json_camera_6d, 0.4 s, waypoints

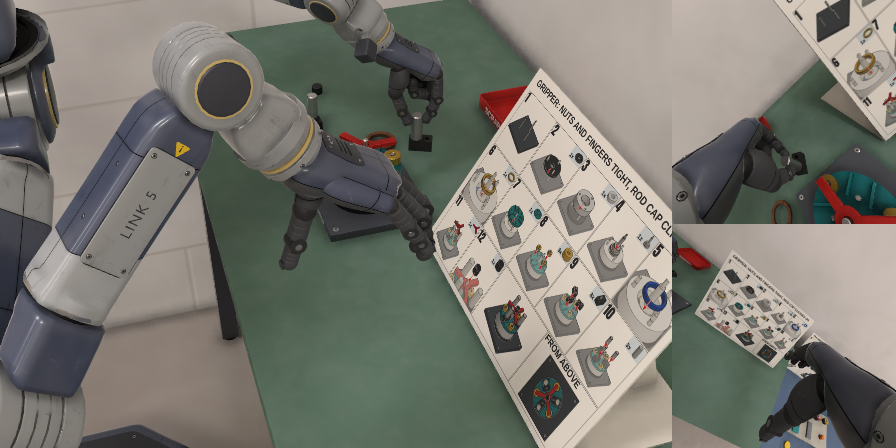R 15 20 820, 2 77 64, 96 -19 20, 96, tips 15 -12 123, 21 106 124, 4 106 125, -13 107 122, -28 104 102. L 123 -164 1364, 5 77 64, -99 12 -6, 4, tips 15 -34 124, 15 -61 125, 7 -44 64, -10 -41 57, -21 -40 52. Base. Camera 865, -2 -77 -64
{"right": {"position": [0.015, 0.020, 0.820], "rotation": [-0.279, -0.608, 0.743, 0.960, -0.191, 0.203], "gripper": 0.096, "thumb": [0.015, -0.012, 0.123], "index": [0.021, 0.106, 0.124], "middle": [0.004, 0.106, 0.125], "ring": [-0.013, 0.107, 0.122], "little": [-0.028, 0.104, 0.102]}, "left": {"position": [0.123, -0.164, 1.364], "rotation": [0.121, 0.630, -0.767, -0.991, 0.119, -0.060], "gripper": 0.004, "thumb": [0.015, -0.034, 0.124], "index": [0.015, -0.061, 0.125], "middle": [0.007, -0.044, 0.064], "ring": [-0.010, -0.041, 0.057], "little": [-0.021, -0.040, 0.052]}, "base": [0.000, 0.000, 0.000]}

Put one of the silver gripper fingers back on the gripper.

{"right": {"position": [0.015, 0.019, 0.820], "rotation": [-0.278, -0.608, 0.744, 0.960, -0.192, 0.202], "gripper": 0.096, "thumb": [0.015, -0.012, 0.123], "index": [0.021, 0.106, 0.124], "middle": [0.004, 0.106, 0.125], "ring": [-0.013, 0.107, 0.122], "little": [-0.028, 0.104, 0.102]}, "left": {"position": [0.072, -0.191, 1.303], "rotation": [0.305, 0.602, -0.738, -0.951, 0.228, -0.207], "gripper": 0.000, "thumb": [0.016, -0.047, 0.121], "index": [0.017, -0.050, 0.122], "middle": [0.007, -0.045, 0.062], "ring": [-0.010, -0.043, 0.056], "little": [-0.021, -0.041, 0.051]}, "base": [0.000, 0.000, 0.000]}
